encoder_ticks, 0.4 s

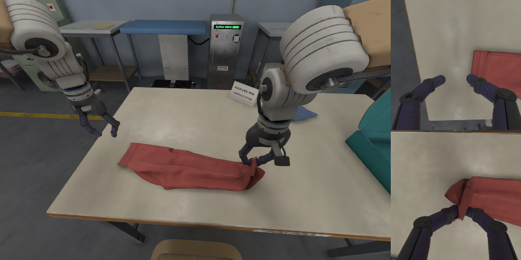R joints 129 13 -112 112 -70 27 96, 350 -155 93, 0 -8 -100, 0 100 -8, 0, tips 0 -1 144, 0 16 145. L joints 132 33 -133 94 -69 30 -125, 434 325 95, 0 0 -100, 0 -100 0, 34, tips 0 26 146, 0 -25 147. Torso joints 383. Base. Camera 116 6 454, 70 4 -71, 6 -100 0
3515,2197,772,3321,1252,2360,3138,0,0,-1,144,0,16,145,3554,2420,540,3116,1267,2395,628,34,0,26,146,0,-25,147,383,0,0,2048

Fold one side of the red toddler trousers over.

3524,2150,785,3283,1237,2387,3144,0,0,25,125,0,-23,121,3554,2420,540,3116,1268,2395,627,34,0,26,146,0,-25,147,383,0,0,2048
